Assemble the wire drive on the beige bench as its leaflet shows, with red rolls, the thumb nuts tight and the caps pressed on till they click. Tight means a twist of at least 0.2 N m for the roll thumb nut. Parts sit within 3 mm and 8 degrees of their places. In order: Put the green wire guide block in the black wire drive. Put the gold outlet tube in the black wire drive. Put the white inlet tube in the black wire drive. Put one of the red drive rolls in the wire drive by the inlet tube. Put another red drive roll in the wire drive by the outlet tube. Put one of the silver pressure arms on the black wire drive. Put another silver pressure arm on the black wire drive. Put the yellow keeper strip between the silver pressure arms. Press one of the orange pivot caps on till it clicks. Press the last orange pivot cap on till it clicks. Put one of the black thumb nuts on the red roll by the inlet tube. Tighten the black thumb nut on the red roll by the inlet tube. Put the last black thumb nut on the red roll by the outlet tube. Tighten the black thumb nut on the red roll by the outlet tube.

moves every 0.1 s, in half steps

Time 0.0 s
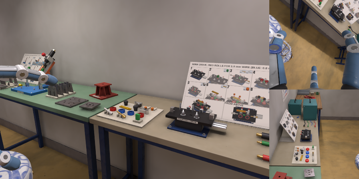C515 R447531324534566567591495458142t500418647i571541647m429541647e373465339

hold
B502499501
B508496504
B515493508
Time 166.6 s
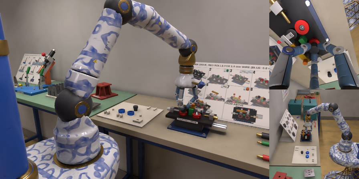C515 R554572445500600500401500517020t500483646i516509646m484510646e487476414

R500498500497608500500t500514493i480490489m517488490e486504523
R500498500500608500500t500516492i478489487m520487488
R500498500500606500500
R500498500499606501500
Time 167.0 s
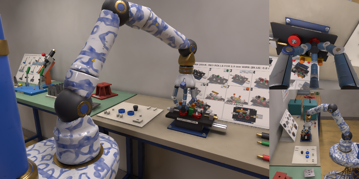C515 R554572445500600500445500583020t500483646i516509646m485510646e484477418

R501498501499608501500
R500498500499608501500e489506526
R500498500499608501500
R501498501497608500500
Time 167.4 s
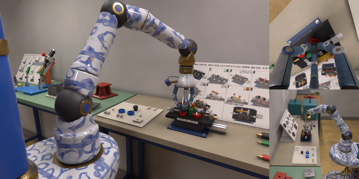C515 R554572445499600500523500597020t500483646i517508646m485510646e482479423

R500498500499600499500
R500498500500578500500i476491487m517486488
R500498500500560500500
R500498503500554500500i474493486m515484488
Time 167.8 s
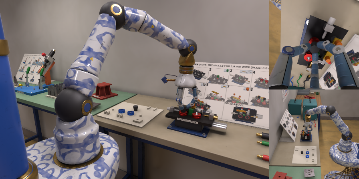C515 R554572445500600500568500573020t500482646i518506647m487511646e480480427

R500498503500548500500e493510517
R500498503500536500500i473496486m513483489
R500498503500524500500
R501498501500518500500t501517491i472498486m512481489
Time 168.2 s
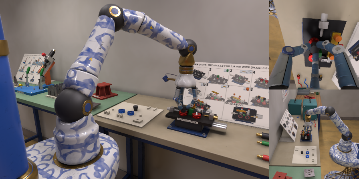C515 R554572445500600500586500550020t500482646i518505646m488512646e479481429

R501498501500518500500
R500500500500494500500t501517491i472499486m512479488
hold
hold
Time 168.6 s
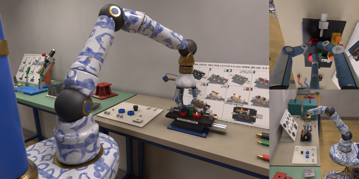C515 R554572445500600500586500552019t500483646i517506646m486511646e479481429

hold
Rt501517491i472499486m512478488
Rt501509496i486497494m508491495
Rt500499500i500499500m501500500
Ri501500500m499500500
Rt500499500i501502500m498500500
Rt500499500m498500500
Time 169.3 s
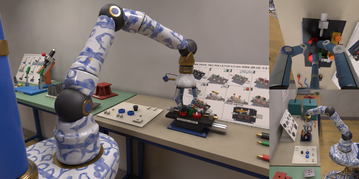C515 R554572445500600500586500551024t500480647i520506647m485513646e479481429

Rt500498500i501503500m497501500
Rt500493500i504506500m494502500
Ri504506500m494501501
Ri502505500
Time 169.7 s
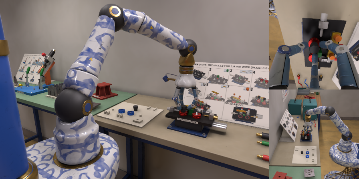C515 R554572445500600500586500551035t500474647i523512647m480514646e479481429

Rt500499500m497500500
hold
hold
R500500500500454500500
R500500500501408499500
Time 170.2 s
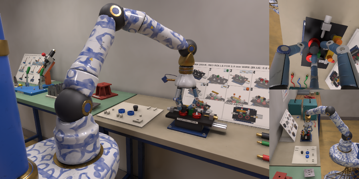C515 R554572445500600500571500570037t500474647i523513647m478514646e480481428

R500498500501392499500
R500498500500392500500
R500498500500392500500e509494481
R500498500501392499500
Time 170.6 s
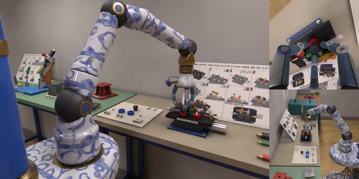C515 R554572445500600500507500600037t500474647i523513647m478514646e482479422

R500498500501390499500
R500498500500390500500
R500498500500392500500
R500498500501392501500e508496485
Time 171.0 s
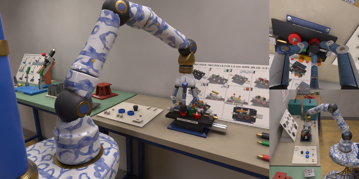C515 R554572445500600500424500565037t500474647i523513647m478514646e484477417

R500498500501392501500
R500500500501390499500t500503500i497498500m501498500
R500500500501390499500t500505500i495497500m503497500
R499500499501400499500t500505500
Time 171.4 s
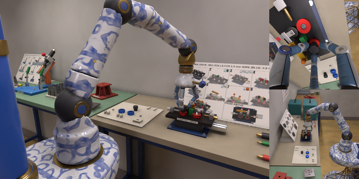C515 R554572445500600500400500498033t500476647i521512647m478512646e487476414

R500500500500438500500t500505500i495497500m504498500
R500498500500480500500t500505500i495497500m504498500
Rt500505500i495497500m504498500
R500500500t500501500i499500500m504498501
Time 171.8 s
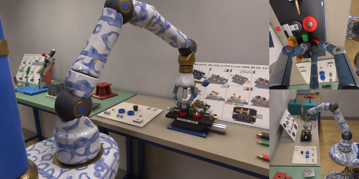C515 R554572445500600500404500470023t500481647i516509648m482510647e487476412

R500500500500504500500t500504499i495497498m503498499
R500500500500522500500t500510495i487492493m511494494
R500502500500544500500t500514493i483490490m515491491
R500500500500554500500
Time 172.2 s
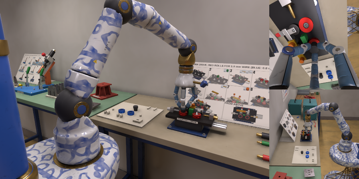C515 R554572445500600500400500492020t500483646i517507647m485511646e487476413

R500500500500554500500t500512494i482493490m512490492
R499500499500554500500t500514493i479493489m513487491e492502515
R499500499499556501500t500515493i476494488m513484490
R500498500499556501500t500516491i474495486m515481488
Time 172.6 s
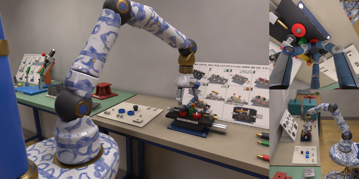C515 R554572445500600500405500533019t500483646i517503646m488514645e486477416

R499498499500552500500i473497487m512479489
R500498500500540500500i474499487m512477488
R500498500500526500500i473502487m510475488
R500498500500522500500i472503487m509473488
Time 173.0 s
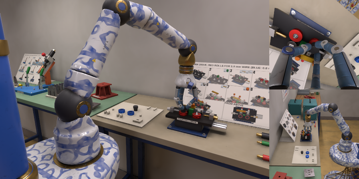C515 R554572445500600500417500556019t500484645i517501645m490516645e485477417

R500500500500492500500t501516492i472504487m509472488
Rt501516492i473506488m508471488
hold
Rt501516492i473506488
hold
R500500500500500500500
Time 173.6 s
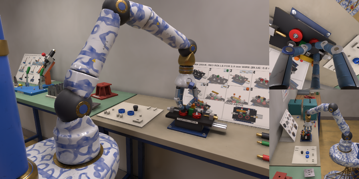C515 R554572445500600500414500551018t500484646i515502645m488516645e485477416

hold
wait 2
R500500500500500500500
hold
hold
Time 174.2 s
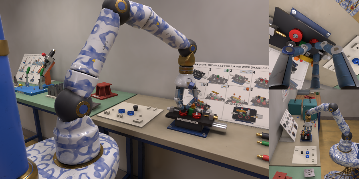C515 R554572444500600500414500550018t500484645i514502645m486515646e485476416

Rt501516492
Rt501511495i482500492m512482491
Rt500503498i495501498m503494498
Rt500499500i500501500m499500500
Rt500499500i501501500m498500500
Rt500498500i501502500m498500500
Rt500498500i501502500m497500500
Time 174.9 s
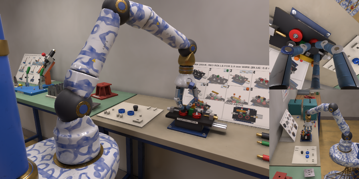C515 R554572444500600500414500551023t500481646i517502646m485517646e485477416

Rt500493500i506507500m493501500
Ri508509501m491499501
Ri506509501m493498501
Rt500498501i502506501m497496501
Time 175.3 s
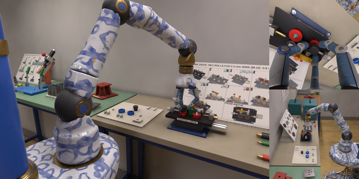C515 R554572445500600500414500551036t500475646i523510646m477516646e485477416

hold
Rt500499501
hold
hold
R500484503500502500500
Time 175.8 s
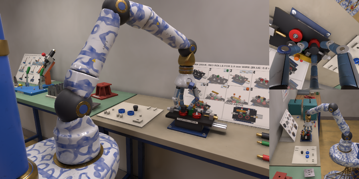C515 R554572444500600500414500551037t500474647i523513647m477514647e485477416

R495470510503502497500t500501500i499500500m501499500
R470468530509502486500
R444472548517500477500
R422480565526500472500
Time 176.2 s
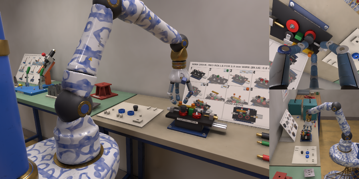C515 R548566451510599507415505552035t500475647i522513647m478513647e476471411

R416490574533502471500
R411496578531502478500
R411502578525500489500
R414508581514498501500
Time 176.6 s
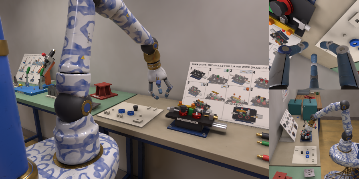C515 R529565469526592528416507554035t500475647i522513647m478513647e463466402

R415512582504500513500
R418520582488500522500
R421530582474500528500
R425544578465500529500
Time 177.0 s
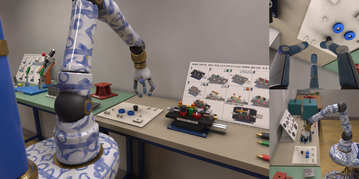C515 R511569487513597520416500554035t500475647i522513647m478513647e463469414

R436556566463500525500e514558617
R460558542474500516500
R484548518488500508500
R497526503496500504500
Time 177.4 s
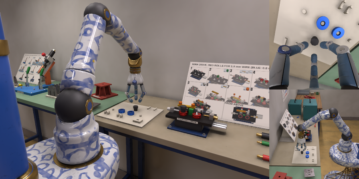C515 R501580496501600501416501555035t500475647i522513647m478513647e466480433

hold
hold
hold
hold
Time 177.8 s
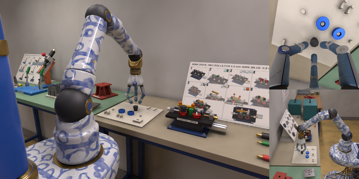C515 R501582496500600499416500555035t500475647i522513647m478513647e466480434

hold
R499516496501498501500
R499532493
R500536494
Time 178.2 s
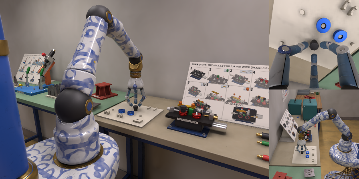C515 R501587495499600500416499554035t500475647i522513647m478513647e467481435

R500530497
R501518499
hold
R500498500
